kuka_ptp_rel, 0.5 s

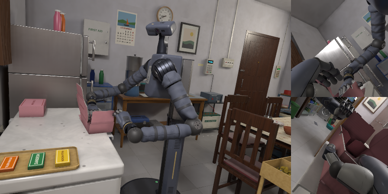R joints 42 29 -63 81 109 -62 -81, 445 -6 843, -10 37 -92, -25 89 39, 9, tips 77 80 72, 21 102 125, 1 106 126, -12 106 122, -32 102 103. L joints -34 21 20 114 126 -78 -96, 285 196 931, 32 -80 -50, -18 47 -87, 51, tips 15 -14 124, 21 -80 125, 4 -80 125, -12 -82 122, -27 -82 109. Torso joints 742. Base. Camera 313 1218 1281, -15 -97 -19, -99 13 10

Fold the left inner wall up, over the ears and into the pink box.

R: PTP_REL {A1 0.06, A2 0.11, A3 0.03, A4 0.20, A5 0.03, A6 -0.02, A7 0.15}
R: GRIP(0.0)
L: PTP_REL {A1 -2.48, A2 1.00, A3 3.24, A4 -4.41, A5 3.36, A6 -4.01, A7 -4.30}
L: GRIP(51.5)
L: SET_ring({ring_x 0.3, ring_y 1.3, ring_z 0.0})
L: SET_little({little_x -0.9, little_y -1.9, little_z -0.2})
SET_torso({t1 -1.3})
